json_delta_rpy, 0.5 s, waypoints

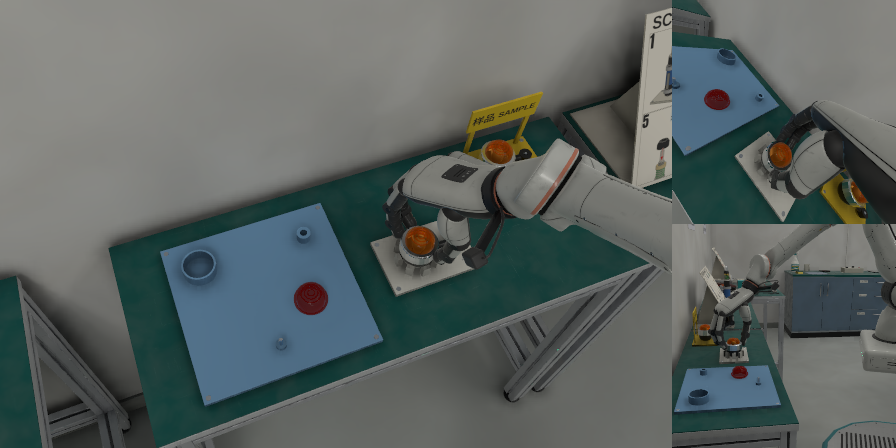R 644 218 50, -1 1 -100, 74 67 0, 50, tips 20 31 176, 34 103 178, 9 101 177, -14 59 80, -31 59 73. Camera 147 393 880, 53 -4 -84, -2 -100 4

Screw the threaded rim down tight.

{"arm": {"position": {"x": -2.8, "y": -0.5, "z": -2.0}, "rotation": {"roll": -0.6, "pitch": -0.2, "yaw": -19.7}, "grip": 0.26, "thumb": {"thumb_x": 4.0, "thumb_y": 14.0, "thumb_z": -2.0}, "index": {"index_x": -1.9, "index_y": -7.4, "index_z": -1.2}, "middle": {"middle_x": -0.1, "middle_y": -4.6, "middle_z": -1.1}, "ring": {"ring_x": 0.0, "ring_y": 2.0, "ring_z": -1.0}, "little": {"little_x": 0.6, "little_y": 0.1, "little_z": -0.6}}}
